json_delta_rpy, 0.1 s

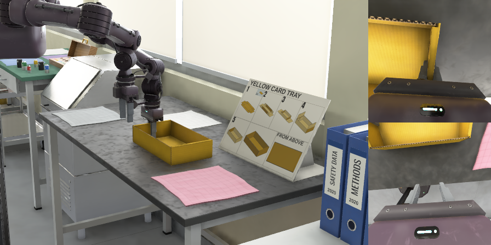R 423 -136 966, -1 0 -100, 38 -93 -1, 51. L 536 107 815, 0 0 -100, -38 93 0, 9. Base. Camera 343 -2146 1523, 14 95 -28, 99 -14 0

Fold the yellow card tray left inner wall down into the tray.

{"left": {"grip": 0.24}}
